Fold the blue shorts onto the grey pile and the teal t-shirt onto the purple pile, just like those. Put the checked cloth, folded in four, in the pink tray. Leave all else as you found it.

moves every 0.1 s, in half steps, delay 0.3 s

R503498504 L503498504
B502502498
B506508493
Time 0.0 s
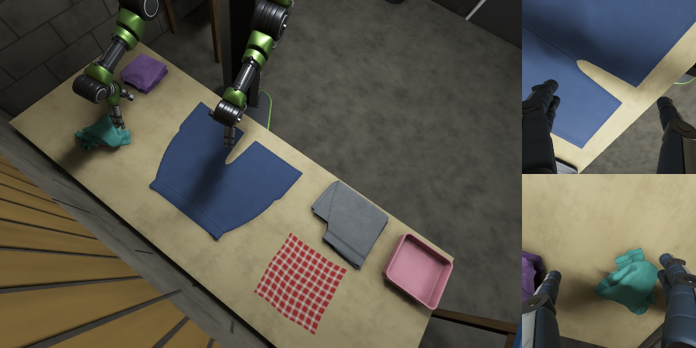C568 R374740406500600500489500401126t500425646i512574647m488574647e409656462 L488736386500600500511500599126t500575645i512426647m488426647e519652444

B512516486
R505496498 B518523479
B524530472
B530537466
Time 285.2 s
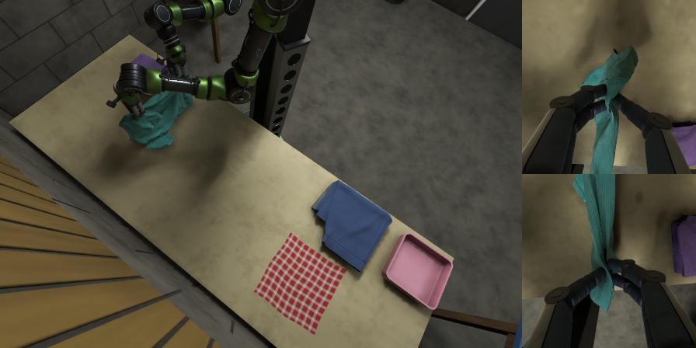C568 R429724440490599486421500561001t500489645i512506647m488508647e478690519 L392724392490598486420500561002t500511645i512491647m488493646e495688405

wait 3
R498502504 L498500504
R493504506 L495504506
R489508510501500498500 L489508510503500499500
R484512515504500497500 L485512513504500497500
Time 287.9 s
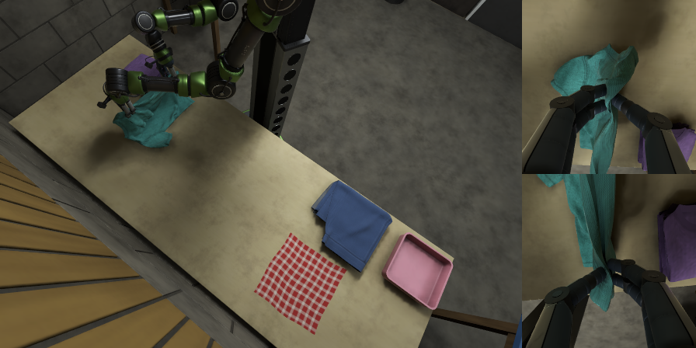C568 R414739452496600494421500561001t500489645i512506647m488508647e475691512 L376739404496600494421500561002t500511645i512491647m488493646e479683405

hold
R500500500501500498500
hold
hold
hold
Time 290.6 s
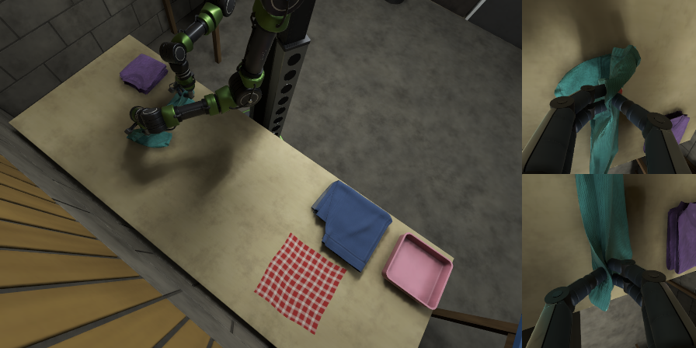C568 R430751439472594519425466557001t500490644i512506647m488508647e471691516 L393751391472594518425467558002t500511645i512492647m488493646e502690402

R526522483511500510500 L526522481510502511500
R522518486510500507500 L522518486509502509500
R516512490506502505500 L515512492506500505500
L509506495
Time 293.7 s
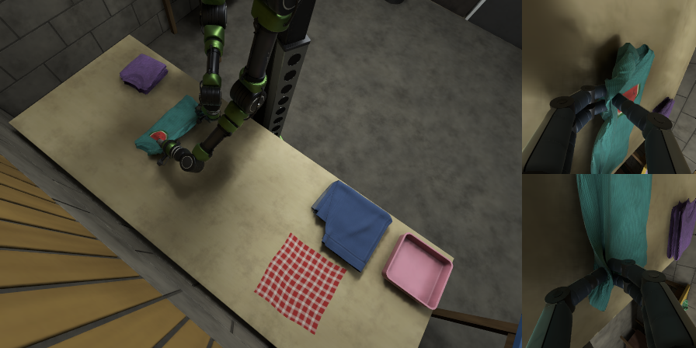C568 R449768425448575540441434546000t500490644i512507647m488508647e467690492 L412769376448575540440434546001t500511645i512492646m488493646e503689395

L508504497501500503500
R504502500
hold
hold
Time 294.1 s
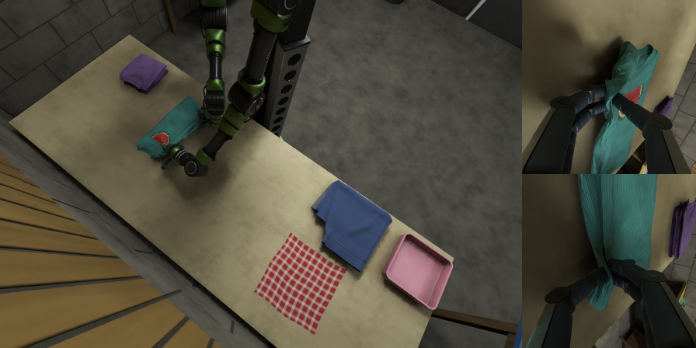C568 R451771422446573542442432545000t500490644i512507647m488508647e467689489 L414771374446574541441432544001t500511645i512492646m488493646e502688392

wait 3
R500500504
hold
R498498504
R498498504
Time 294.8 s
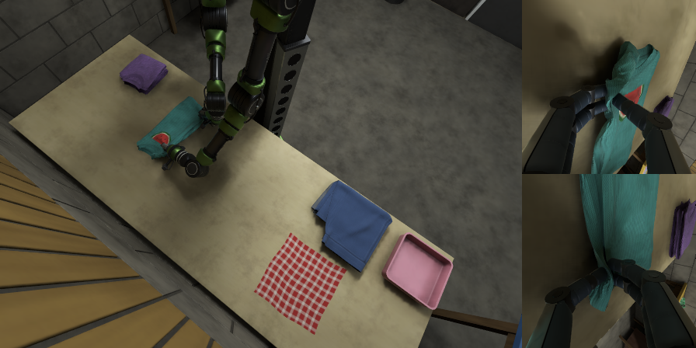C568 R452771422446574542442432545000t500490644i512507647m488508647e467689489 L414771374446573541442432544001t500511645i512492646m488493646e502688392

hold
R501500503
hold
hold
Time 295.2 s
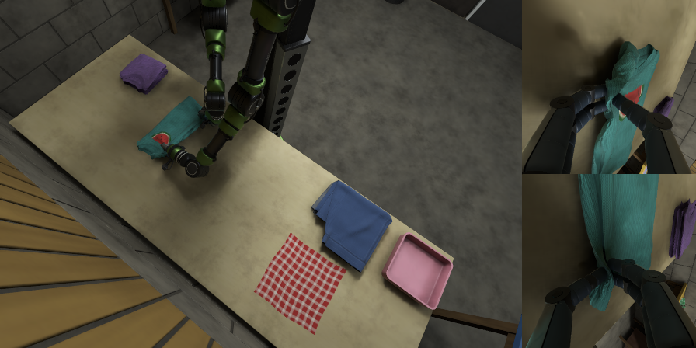C568 R451771423446574542442432545000t500490644i512507647m488508647e467689489 L414771374446573541442432544001t500511645i512492646m488493646e502688392

R501496503 L502496501
R501494503t500515492i500487492m500488493 L502494501t500482490i500514493m500512494
R502492501t500499499i500503498m500503498 L502492501t500498497i500498498m500497499
R502492501t500485501i500516499m500515499 L501492503t500513500i500485500m500484501
R502492501t500482502i500519500m500517500 L501492503t500516501i500482501m500481501
R502492501t500483502i500517501m500516501 L502492501t500517501i500483501m500483501
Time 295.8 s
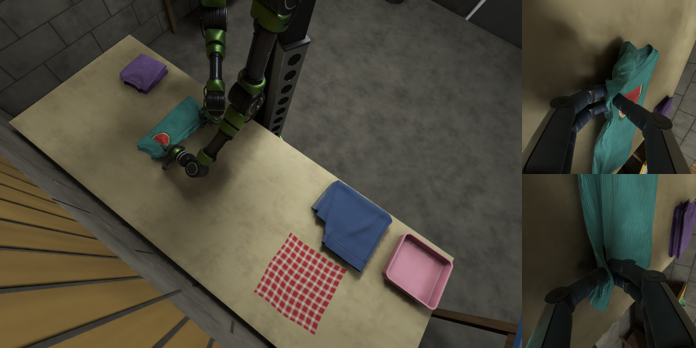C568 R451771423446573542442432545000t500490644i512507647m488509646e467689489 L414771374446573541442432544002t500511645i512492646m488493646e502688392

R502492501t500493501i500508501m500508501 L504490502t500508500i500492500m500492500
R502492501m500502500 L504490502t500502500i500498500m500498500
R501492503 L501490503
R501492503t500501500 L502492501
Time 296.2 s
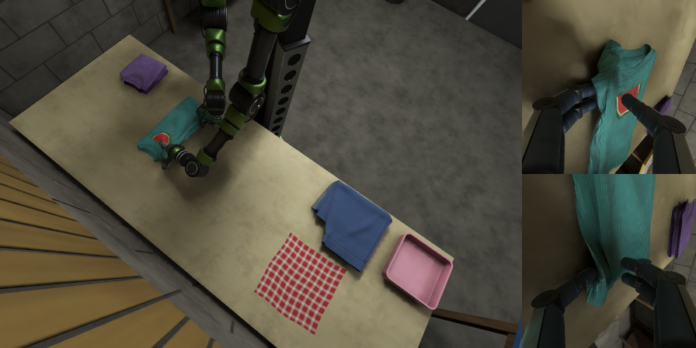C568 R452769422447574542442432545037t500472646i512526647m488526646e467689489 L415769374446573541442432544037t500528645i512474647m488473647e503689393

L501494503
R502496501
hold
hold
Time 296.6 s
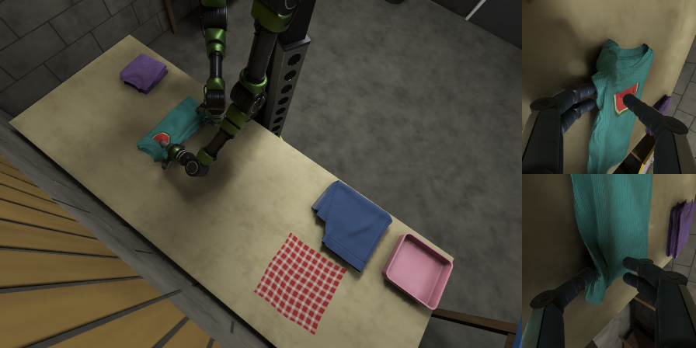C568 R452768422447574542442432545036t500473646i512526647m488526646e467689490 L415768374446573541442432544037t500527646i512474647m488474647e504689394

hold
R508496497t500496500i500504500m500504501 L506496496498500499500t500504500i500496500m500496500
R515494492498500499500t500488500i500512500m500512501 L516492490497500496500t500512500i500488500m500488500
R526488481495500496500 L526488481496500494500
R533484478493500492500m500508500 L534484479494500493500
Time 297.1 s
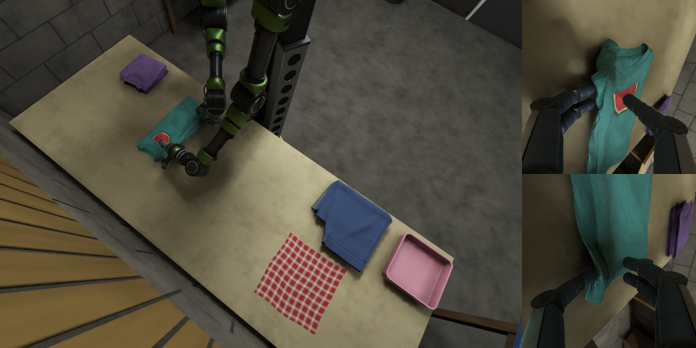C568 R452768422447574542442432545037t500472646i512527647m488527646e467689489 L415768374446573541442432544038t500528646i512473647m488473647e504689395

R535474477491500487500 L536474479490500489500
R529466481488500483500 L532464484486500482500
R526458483485500480500 L529458489483500479500
R521456488483500479500 L526454492483500479500
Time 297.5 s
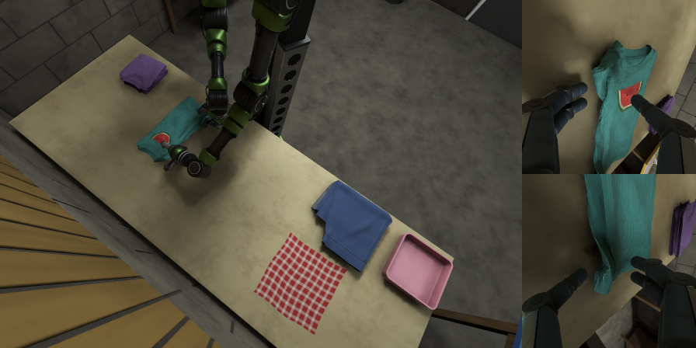C568 R457765418450577539439436547059t500461646i512538647m488537647e468689488 L420765370449577539439436547059t500539646i512463647m488462647e508690397

R514452493481498480500 L521452499481500480500
R507450499478498481500 L514450509479498479500
R500448504476498480500 L508448515476498480500
R497448507476498480500 L507448519476498480500
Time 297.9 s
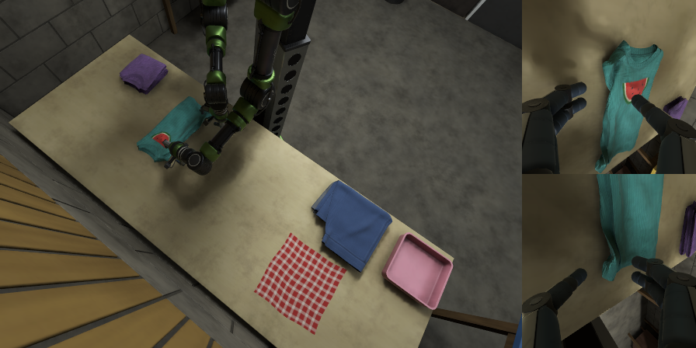C568 R461758415460586531432449553060t500461646i512538647m488538647e467690493 L425758368460586530432450553060t500539646i512462647m488462647e513691404

R495448506476498480500 L506448520475498482500
R495450506475498482500 L505448522477496483500
R496458505480498486500 L505456518481498484500
R497468505485498489500 L505466513485498489500
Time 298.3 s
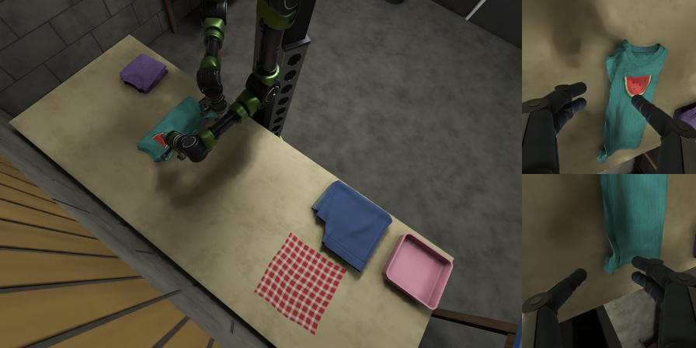C568 R461749415471594517426466558060t500461646i512538647m488538647e466691503 L427749370471594516425467558060t500539646i512462647m488462647e518691410

R498480504492498494500 L503480508490500493500
hold
R502498501
hold
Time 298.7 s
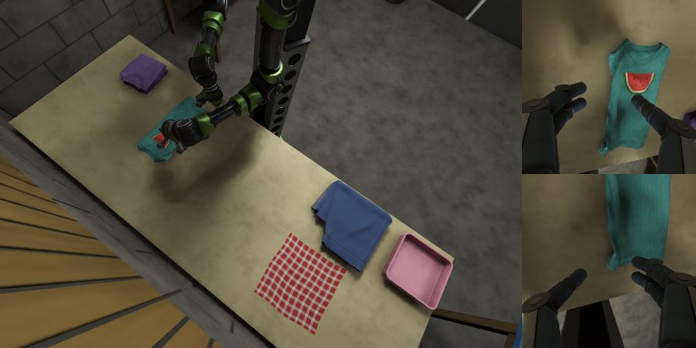C568 R461743416478597506423479560060t500461646i512538647m488538647e467691508 L427743372478597506423479560060t500539646i512462647m488462647e521691412

hold
hold
hold
R490502506498494499500t500495500i500505500m500505500 L502500505499506502500t500505500i500495500m500495500
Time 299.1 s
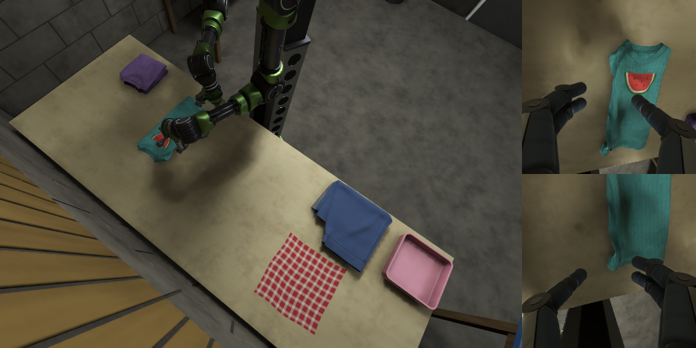C568 R461743416478597506423479560060t500461646i512538647m488538647e467691508 L427743372478597505423479560060t500539646i512462647m488462647e521691412

R479504512496486498500 L505502509497514501500
R462508520495474497500 L507506514495524502500
R450512525495466497500 L508508517492530503500
R445514527493462497500 L509510519491536505500
R443512528493462497500 L509510522491538505500
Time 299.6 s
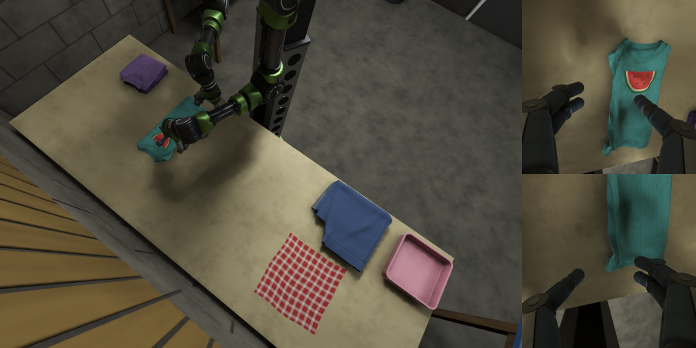C568 R457743417479598503418480554068t500457646i512542647m488542647e467691510 L428743373478597506427480566068t500543646i512458647m488458647e521691412

R443512528493462497500 L509510522493538506500
R443512528493460497500 L510508520493538506500
R443514526493460497500 L509508519491538505500
R443514526495460497500 L509510519491538505500
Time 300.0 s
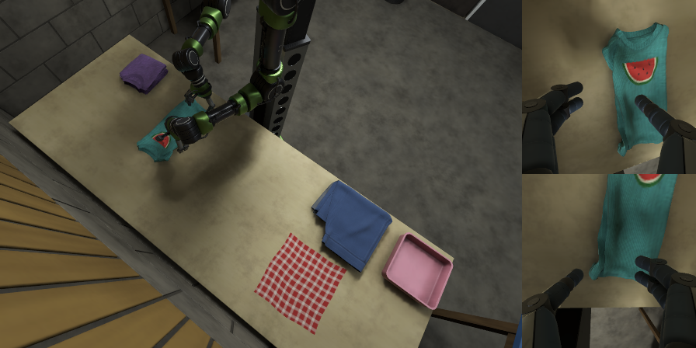C568 R447746421481598494407485534069t500456646i512543647m488542647e469691513 L429745377476597505444482581069t500544646i512458647m488457647e521691412

R444514520494460499500 L508512521491538505500
R444514516494460499500 L508512521491538505500
R446514508494462499500 L507512523489538506500
R447514499494462499500 L504514524489538506500
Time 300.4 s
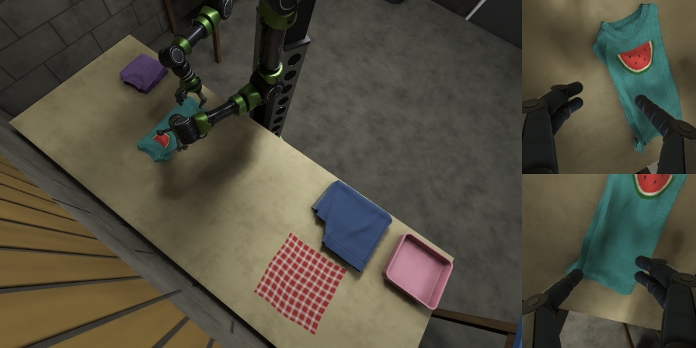C568 R437748426486598485401488511069t500456646i512543647m488542647e469691511 L430747380475597506465485593069t500544646i512458647m488457647e520691411

R449516496493462501500 L503514526489538506500
R450516494495462502500 L504516524489538506500
R450516494495462502500 L504514524489538506500
R448514493494464504500 L504516524489538506500
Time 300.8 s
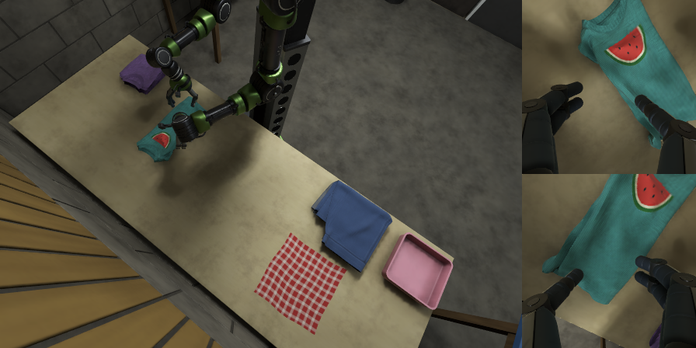C568 R427751426491597478401488488069t500456646i512543647m488542647e466691506 L431750384473596506488491599069t500544646i512458647m488457647e520691411

R450514494491468505500 L503514526490538506500
R450516494491470505500 L503514526491538505500
R449516496491470505500 L503514526489538506500
R451516492491468505500 L503516526489538506500
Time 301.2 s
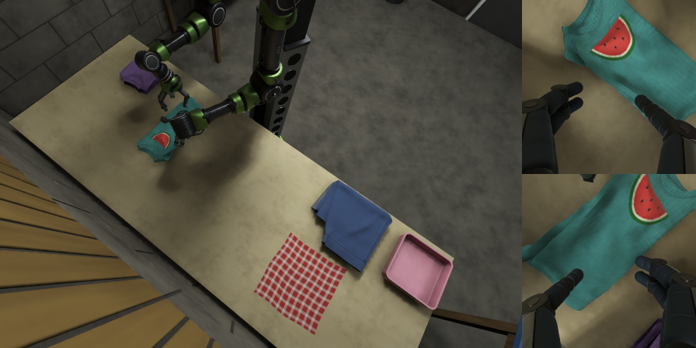C568 R418754424495596472407486467069t500456646i512543647m488542647e460691499 L431753388470595506512498599069t500544646i512458647m488457647e520691411

R462518487492466503500 L501522527489538504500
R475520477495464502500 L497526530490538502500
R484522473498462499500 L494528531490538502500
R489520471501462498500 L493528528490534502500
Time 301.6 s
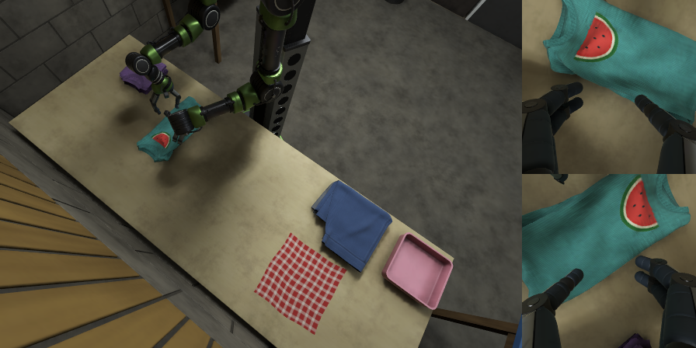C568 R410757423500594466415482450069t500456646i512543647m488542647e454689494 L432756392469595506535505594069t500544646i512458647m488457647e520691410

R493516477504466497500 L495522524493528501500
R497512483503474499500 L496516518496520500500
R499506493501486498500
R499502497500494500500
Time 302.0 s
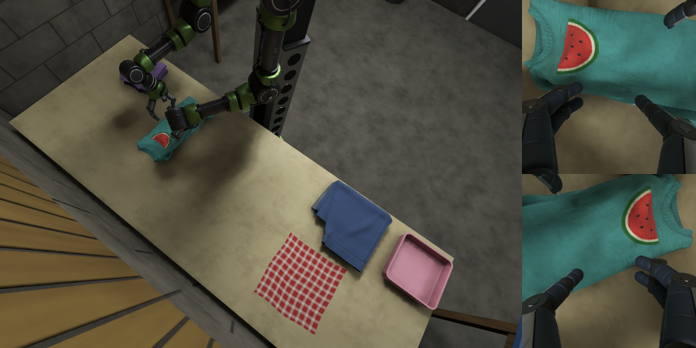C568 R407761418508594467429482432069t500456646i512543647m488542647e447687486 L430761397469595508554511584069t500544646i512458647m488457647e518691409

hold
hold
R502498501
hold
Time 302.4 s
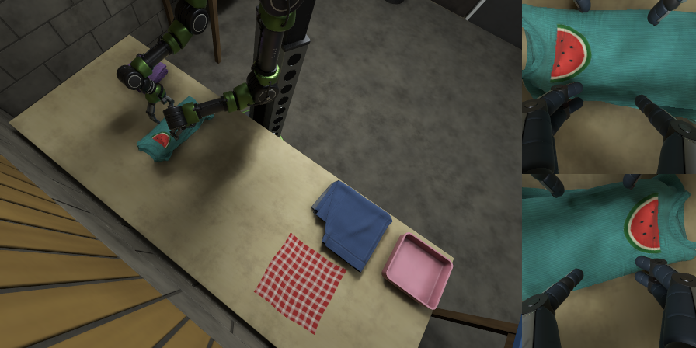C568 R407762417511594468433483427069t500456646i512543647m488542647e445686484 L430762399470595508557511581069t500544646i512458647m488457647e517691409

hold
hold
R502498501
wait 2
R503504499502498496500 L499504502
R503510499504496495500 L499510502503502499500
R502518496509492491500 L497518501505502498500
R502524496511490490500 L498524499508504497500
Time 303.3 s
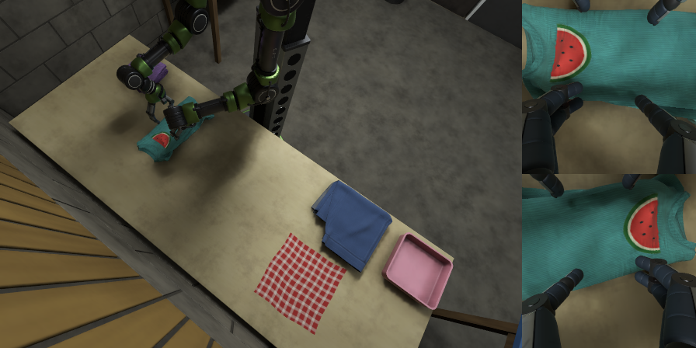C568 R407762416511594468433484427069t500456646i512543647m488542647e445686483 L430762399470595508557511581069t500544646i512458647m488457647e517691409

R501526494511490490500 L498528499509504495500
R502528496511492490500 L498528499509504495500
R502528496509494491500 L499528502509502495500
R503526499508496493500 L499526502506502496500
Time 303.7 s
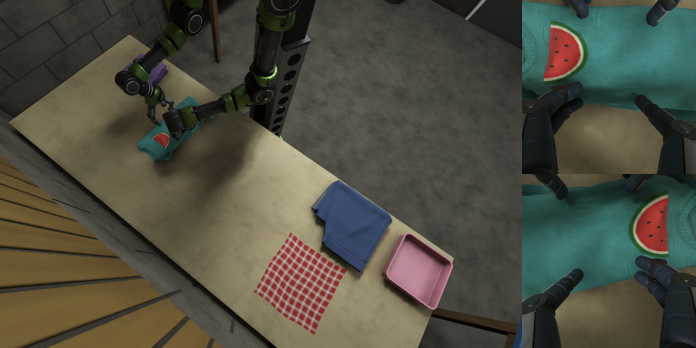C568 R407766416518595475437492423069t500456646i512543647m488542647e440682477 L430766398472595513559507580069t500544646i512458647m488457647e513691407

R502522501 L499522502506502496500
R502516501504498497500 L499518502
hold
L502504501501500498500
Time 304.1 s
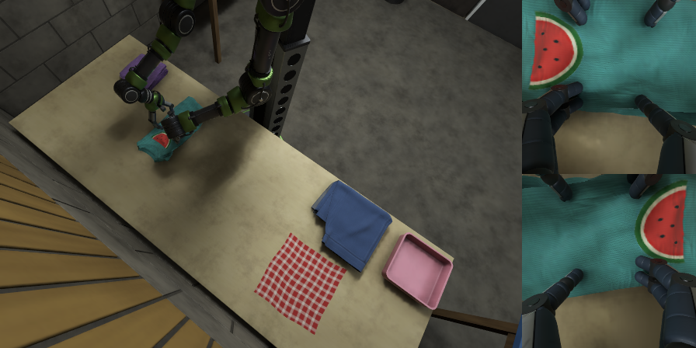C568 R407771415524595480439498421069t500456646i512543647m488542647e435678471 L429771399474595517560502580069t500544646i512458647m488457647e510691406

Rm500501500
hold
Rm500501500
Rt500504500i500496500m500496500 Lt500496500i500504500m500504500
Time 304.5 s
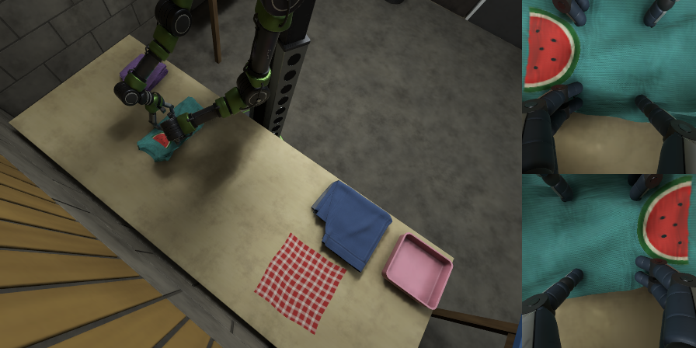C568 R407772415524595480439499421069t500456646i512543647m488542647e432675468 L429772399475595519561500579069t500544646i512458647m488457646e508690405

Rt500505500i500495500m500495500 Lt500495500i500505500m500505500
Lt500495500i500505500m500505500
Rt500505500i500495500m500495500 Lt500495500i500505500m500505500
Rt500505500i500495500m500495500 Lt500495500i500505500m500505500
Rt500505500i500495500 Lt500495500i500505500m500505500
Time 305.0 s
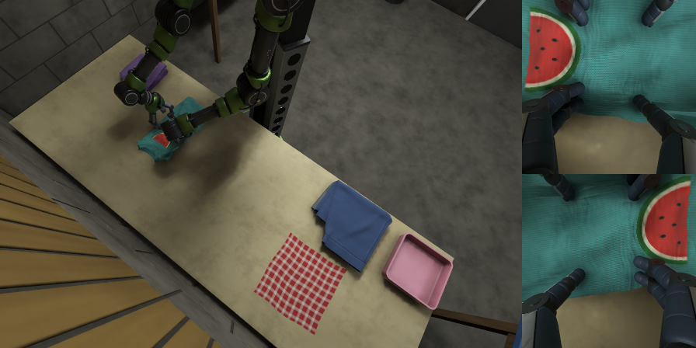C568 R407772415524595480439499421062t500460646i512539647m488540646e432676468 L429772398475595519561500579062t500540646i512461647m488459646e508690405

Rt500505500i500495500m500495501 Lt500495500i500505500m500505500
Rt500505500i500495500 Lt500495500i500505500m500505500
Rt500505500i500494500m500495500 Lt500495500i500505500m500505500
Rt500506500i500494500m500495500 Lt500495500i500505500m500505500
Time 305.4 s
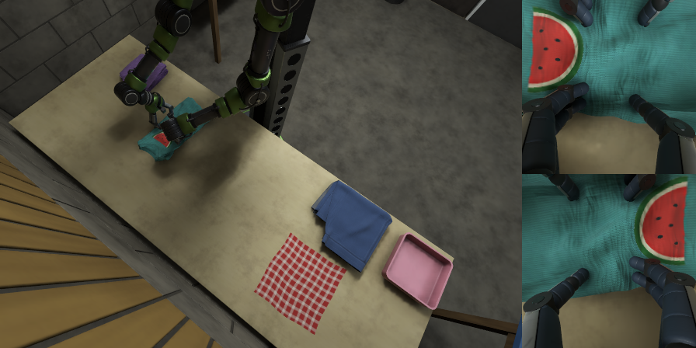C568 R407772415524595480439499421054t500465646i512534647m488538646e432676468 L429772398475595519561500579054t500535646i512466647m488462646e508690405

Rt500506500i500494500m500495500 Lt500495500i500505500m500505500
Rt500506500i500494500m500495500 Lt500494500i500505500m500505500
Rt500506500i500494500m500495500 Lt500494500i500505500
Rt500506500i500494500m500495500 Lt500494500i500505500m500505500
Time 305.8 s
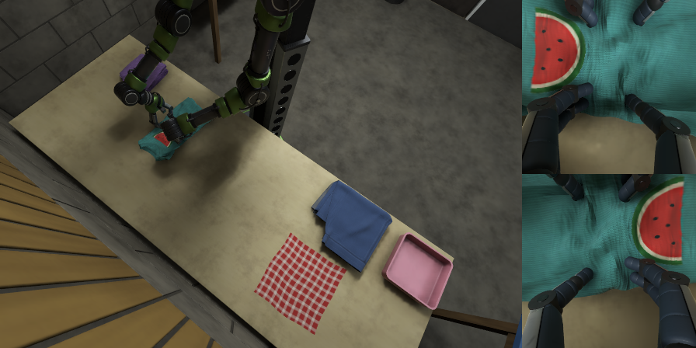C568 R407772415524595480439499421042t500472646i512527647m488535647e432676468 L429772398475595519561500579042t500529646i512472647m488466646e508690405

Rt500506500i500494500m500495500 Lt500494500i500505500
Rt500506500i500494500m500495500 Lt500494500i500505500m500505500
Rt500506500i500494500m500495500 Lt500494500i500505500
Rt500506500i500494500m500495500 Lt500494500i500505500m500504500
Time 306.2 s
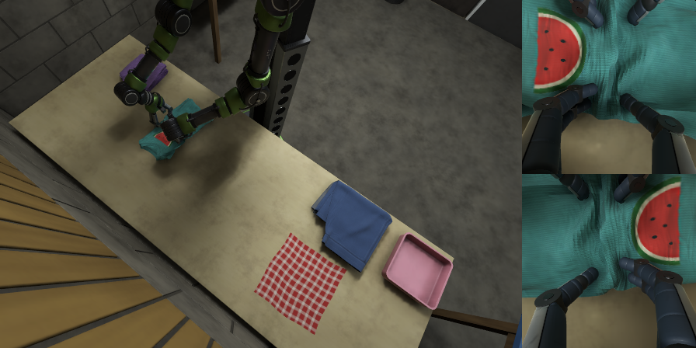C568 R407772415524595480439499421030t500479646i512520647m488532647e432676468 L429772398475595519561500579031t500522646i512478647m488470646e508690405

Rt500506500i500494500m500495500 Lt500494500i500505500m500504500
Rt500506500i500494500m500495500 Lt500494500i500505500m500504501
Rt500506499i500493499m500495500 Lt500494500i500505500m500504501
Rt500507499i500493499m500495500 Lt500494499i500506499m500505500
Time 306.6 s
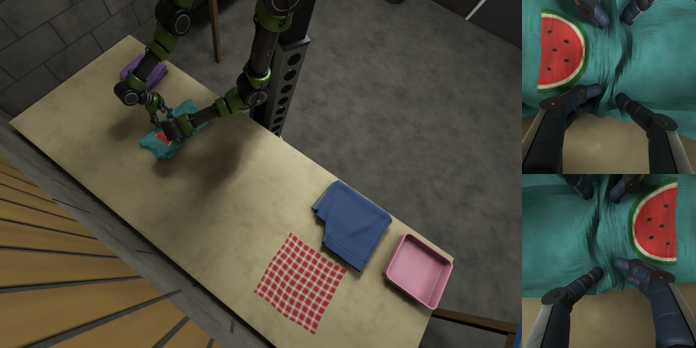C568 R407772415524595480439499421018t500486646i512514647m488528647e432675468 L429772398475595519561500579020t500515646i512483647m488473646e508690405

Rt500506499i500494499m500495500 Lt500493500i500506500m500506500
Rt500505500i500494500m500495500 Lt500494500i500506500m500506500
Rt500506500i500494500m500495500 Lt500493500i500506500m500505500
Rt500506499i500493499m500495500 Lt500497499i500508499m500506500
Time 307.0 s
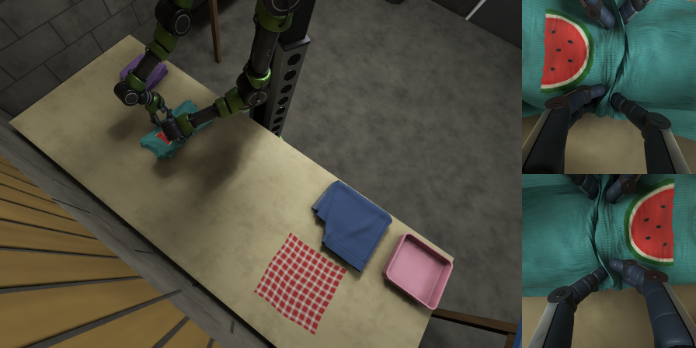C568 R407772415524595480439499421007t500492646i512508647m488524647e432675468 L429772398475595519561500579010t500510646i512488647m488477647e508690405

Rt500502499i500496498m500495500 Li500504498m500506499
Rm500495500 Li500504498m500506500
Rm500494500 Lm500506500
Rm500494500 Lm500506499
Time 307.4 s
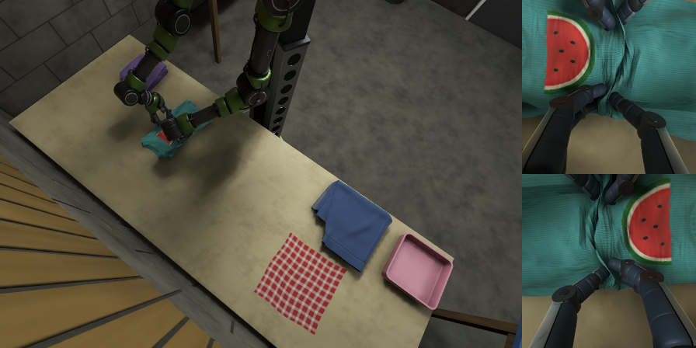C568 R407772415524595481439499421005t500492647i512507649m488521647e432675468 L429772398475595519561500579007t500509647i512489649m488481647e508690405

Rm500494500 Lm500507499
Rm500493500 Lm500507499
Rm500493499
Rt500504498m500497498 Lt500487494i500510496m500507497
Rt500513494i500489495m500491496 Lt500478489i500517493m500514494
Rt500521489i500483492m500485494 Lt500472483i500523489m500519491
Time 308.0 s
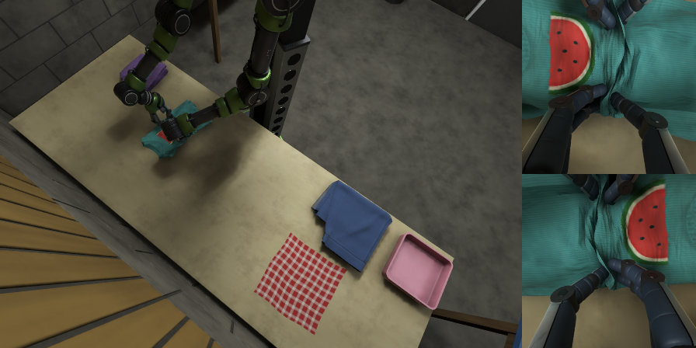C568 R407772415524595480439499421003t500492647i512507648m488517648e432675468 L429772398475595519561500579005t500509647i512489648m488486647e508690405

Rt500526485i500478489m500480492
Rt500525485
Rm500484493 Lt500474484
hold
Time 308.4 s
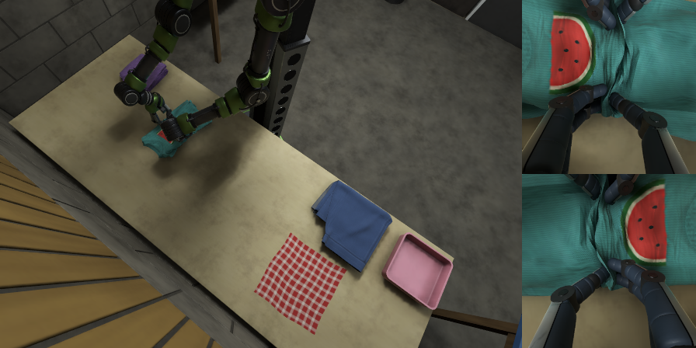C568 R407772415525595481439500421000t500494646i512507648m488512646e432675468 L429772398475595519561500579002t500507646i512489648m488488646e508690405

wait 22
R503496504e497492496 L501496503
R503484504e497480496 L501484503e498482499
R503466504e497462496 L502466501e498466499
R501448503e500454500 L502448501e500454500
R501434503e505452504 L502436501e502448501
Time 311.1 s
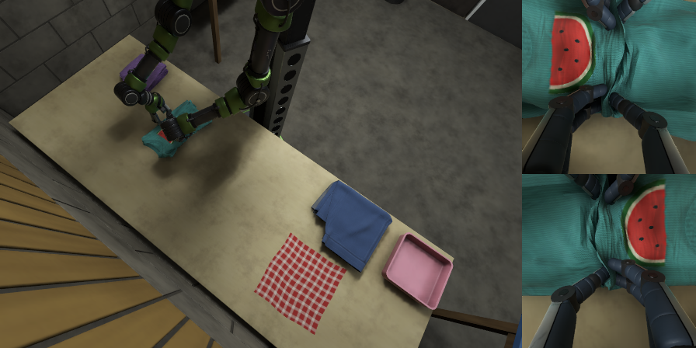C568 R407772415525595481439500421000t500494645i512507648m488511645e432674468 L429772399476595519561500580002t500507646i512489648m488488646e508690405

R503434504e505452504 L501436503e500448500
R503440504e502448501 L503442504e498448499
R504446502e497444496 L502446501e498448499
R500454500e492440489 L502456501e495448497
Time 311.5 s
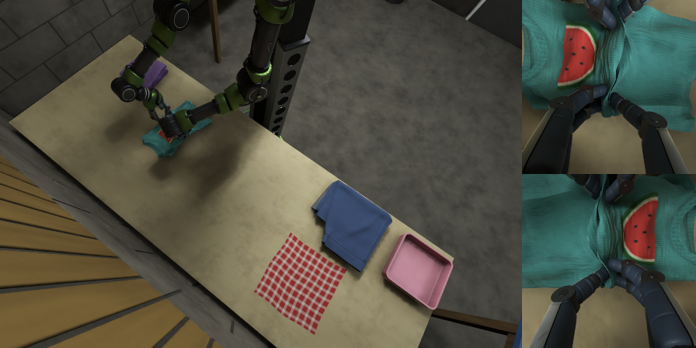C568 R407763415525595481439500421000t500494645i512507648m488510645e433667469 L429763398475595519561500580002t500507646i512489648m488488646e508681405

R500470500e487444485 L500470500e493456497
hold
hold
hold
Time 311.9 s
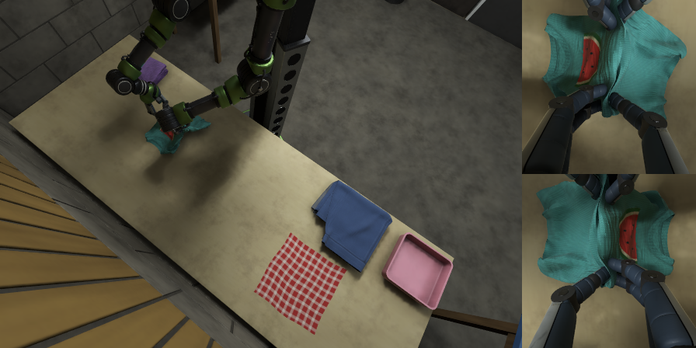C568 R407754415525595481439500421000t500494645i512507648m488510645e433657468 L429754399475595519561500580002t500507646i512489648m488488646e508672405

hold
R503496504 L504496502499500502500
R503488504496502505500 L503488504496498505500
R505476504491504509500 L506476505489496508500
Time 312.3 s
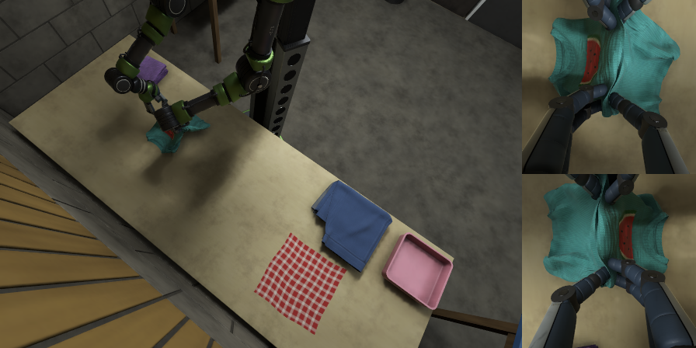C568 R407753415525595481439500421000t500494645i512507648m488510645e432656468 L429753399476595519561500580002t500507646i512489648m488488646e508671405

R506460510482508514500 L509460509483494512500
R509446513477510516500 L513448510477492516500
R513440515474510519500 L513440510475490519500
R511438514473510520500 L513438510473490520500
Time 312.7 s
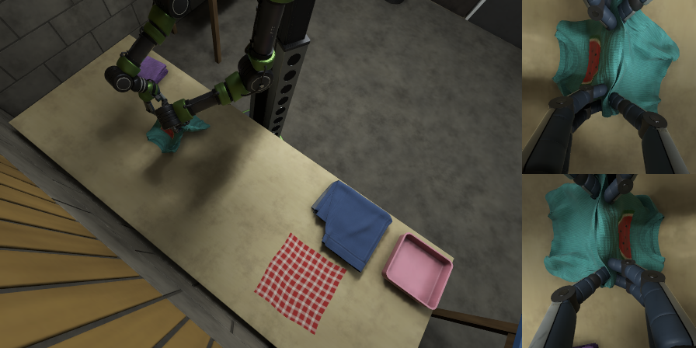C568 R407751415521595478438495422000t500494645i512507648m488510645e438661475 L429751399472595515559505580001t500507646i512489648m488488646e513671407

R510438511475510519500 L511438510475490521500
R508438511476510518500 L511438510475490519500
R508438511479508517500 L511438510479490517500
R510440511480508515500 L510438511482492516500
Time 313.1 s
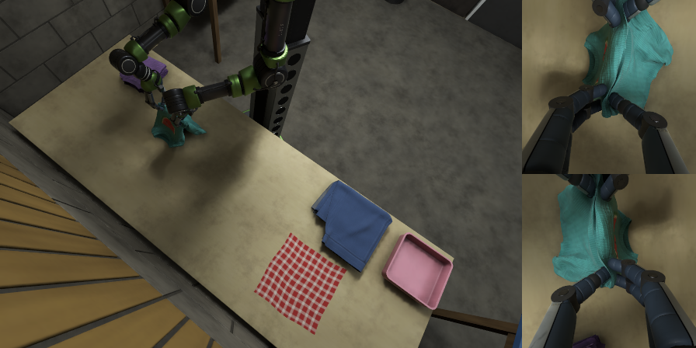C568 R409741417508592462435476428000t500495645i512507648m488510645e451669490 L431741400462592498553523581001t500507646i512489648m488488646e527671411

R512438512480508515500 L510440511482492516500
R512440512480508515500 L512440512482492516500
R512440512480508515500 L512440512482492514500t500475485
R511442510482508514500 L510440511482494514500
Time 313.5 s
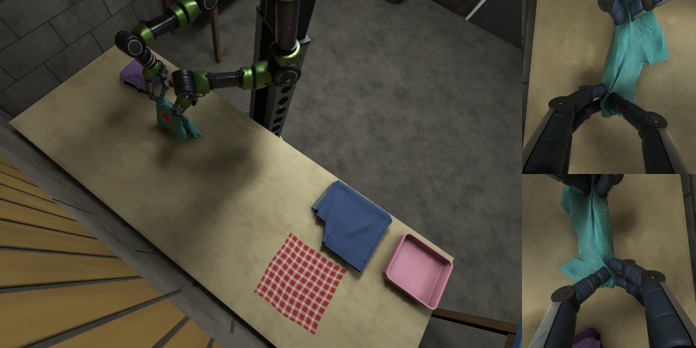C568 R410730419497587451434461435000t500495645i512507648m488510645e460671499 L432730401453587484545539580001t500506646i512489648m488487646e537669412

R509450509484506510500 L509450509485494513500
R508460506488504507500 L506462507489496510500
R505476504493502506500 L505478504
L501488503496498503500
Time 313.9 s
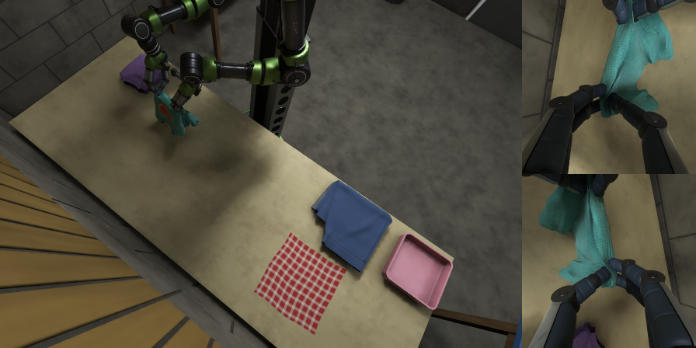C568 R412719420487580442435448444000t500495645i512507648m488510645e466671507 L434719403446580473538551577001t500506646i512489648m488487646e544668410

L502496501
hold
hold
hold
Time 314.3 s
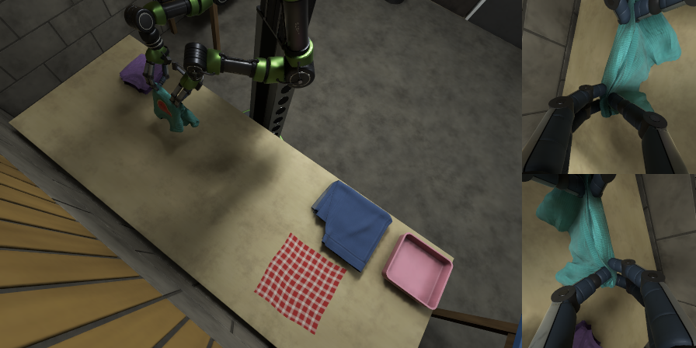C568 R412715421484577438436444447000t500495645i512507648m488510645e468671508 L434715403444577469535556575001t500506645i512489648m488487646e546667409

hold
hold
hold
hold
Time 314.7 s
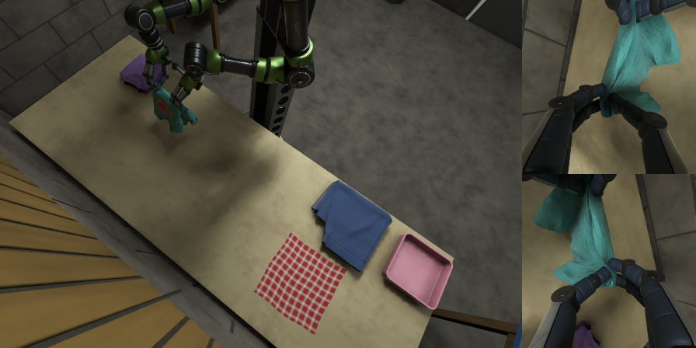C568 R412715421484577438436444447000t500495645i512507648m488510645e468671508 L434715403444577469534556576001t500506645i512489648m488487646e546667409

hold
hold
hold
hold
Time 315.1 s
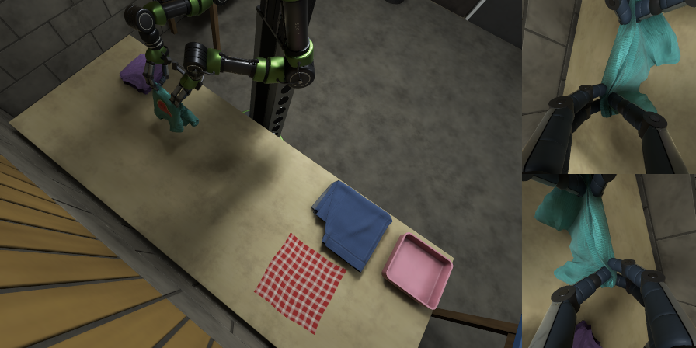C568 R412715421484577439436444447000t500495645i512507648m488510645e468671508 L434715403444577469535556576001t500506645i512489648m488487646e546667409

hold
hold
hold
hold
